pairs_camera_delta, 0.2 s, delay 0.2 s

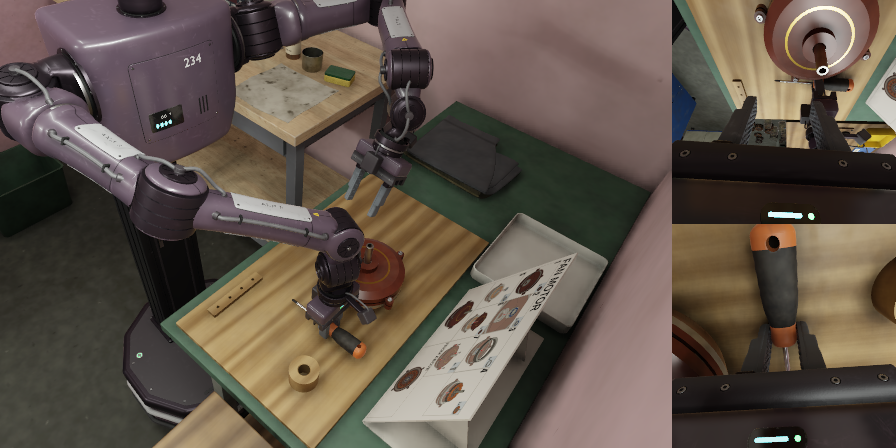R -13 220 1035, -8 69 72, -66 51 -56, 25. L 53 -45 1013, -39 82 42, 70 56 -45, 55. Base. Camera 924, 8 -69 -72

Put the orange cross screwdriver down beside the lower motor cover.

R: position x=+0 y=+0 z=+0 grip=+14 | L: position x=+0 y=+0 z=+0 | base forward=+0 left=+0 turn_left=+0.0
